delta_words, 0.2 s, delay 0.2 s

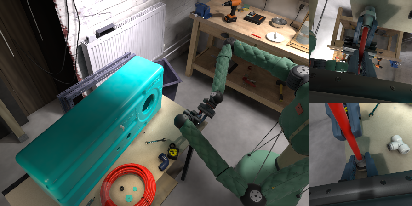R 309 1171 898, -62 50 -61, -70 0 71, 22. L 304 1095 892, 63 48 61, -70 0 72, 11. Camera 1209, 2 74 67, 100 -2 0

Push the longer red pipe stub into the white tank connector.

R right 0 tipaway 0 close 22 L down 11 tipaway 0 close 11
